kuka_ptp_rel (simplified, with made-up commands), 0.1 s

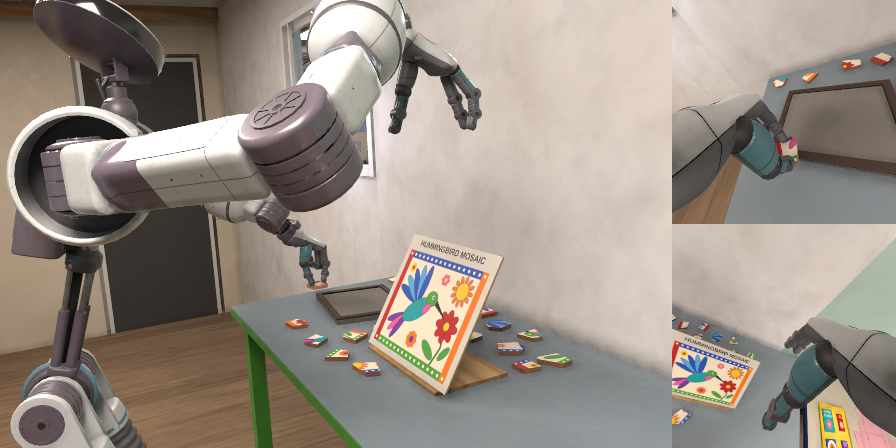R joints 107 54 -56 113 -107 101 -129, 648 -244 546, 0 0 -100, 100 0 0, 119, tips 21 -14 152, 30 130 154, 6 130 155. L joints 57 87 -67 124 34 -57 93, 548 470 88, 8 -13 -99, -84 -54 1, 15, tips 21 -35 153, 24 -84 155, 9 -56 79. Torso joints 531. Base. Camera 221 -1223 538, 23 96 -16, 97 -24 -6

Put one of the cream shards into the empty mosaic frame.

L: PTP_REL {A1 0.20, A2 -0.05, A3 0.33, A4 -3.07, A5 5.44, A6 5.58, A7 -9.96}
L: GRIP(0.2)
